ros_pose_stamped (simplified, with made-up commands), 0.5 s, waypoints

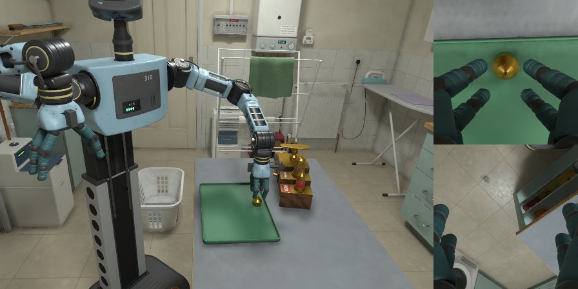R 327 -373 393, 0 0 -100, 0 100 0, 112, tips 19 -66 131, 19 66 131, -19 66 131, -19 -66 131. L 475 255 61, 0 0 -100, 64 -76 0, 35, tips 18 25 131, 19 -26 131, -19 -25 131, -19 26 131. Base. Camera 936 -655 707, -54 74 -41, 80 60 4
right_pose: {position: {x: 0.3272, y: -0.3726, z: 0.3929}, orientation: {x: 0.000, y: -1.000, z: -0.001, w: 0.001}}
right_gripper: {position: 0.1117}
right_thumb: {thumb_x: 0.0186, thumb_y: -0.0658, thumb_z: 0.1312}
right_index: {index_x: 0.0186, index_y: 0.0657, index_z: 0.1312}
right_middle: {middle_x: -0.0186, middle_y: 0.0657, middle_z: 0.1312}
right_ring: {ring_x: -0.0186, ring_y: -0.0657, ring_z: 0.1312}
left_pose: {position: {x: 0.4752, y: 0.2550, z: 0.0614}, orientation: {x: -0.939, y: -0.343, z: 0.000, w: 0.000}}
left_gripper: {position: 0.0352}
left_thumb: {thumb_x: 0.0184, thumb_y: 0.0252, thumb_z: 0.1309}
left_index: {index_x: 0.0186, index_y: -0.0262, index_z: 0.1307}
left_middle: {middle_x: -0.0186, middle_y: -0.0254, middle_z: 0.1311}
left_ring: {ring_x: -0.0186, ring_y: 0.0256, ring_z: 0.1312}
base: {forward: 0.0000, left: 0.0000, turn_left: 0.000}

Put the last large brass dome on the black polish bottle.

right_pose: {position: {x: 0.3274, y: -0.3719, z: 0.3930}, orientation: {x: 0.000, y: -1.000, z: -0.001, w: 0.001}}
left_pose: {position: {x: 0.4751, y: 0.2550, z: 0.0232}, orientation: {x: -0.939, y: -0.343, z: 0.000, w: 0.000}}
left_gripper: {position: 0.0192}
left_thumb: {thumb_x: 0.0183, thumb_y: 0.0157, thumb_z: 0.1309}
left_index: {index_x: 0.0186, index_y: -0.0187, index_z: 0.1307}
left_middle: {middle_x: -0.0186, middle_y: -0.0160, middle_z: 0.1310}
left_ring: {ring_x: -0.0186, ring_y: 0.0163, ring_z: 0.1312}
